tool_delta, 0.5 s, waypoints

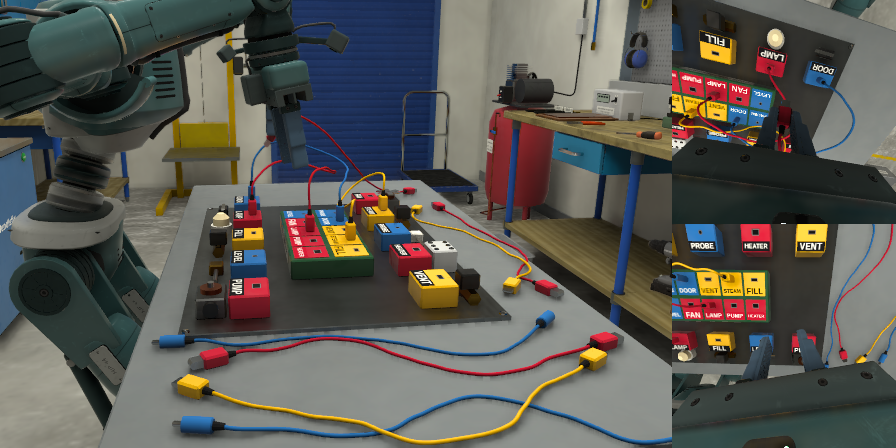R -56 135 804, 18 98 6, 37 -1 -93, 36. L -119 141 1148, -2 100 1, -15 -2 99, 18. Base. Camera 336, 0 27 96, 100 0 0

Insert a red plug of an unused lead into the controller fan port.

R500500500500500501500 L453401547500463500482 B500500500
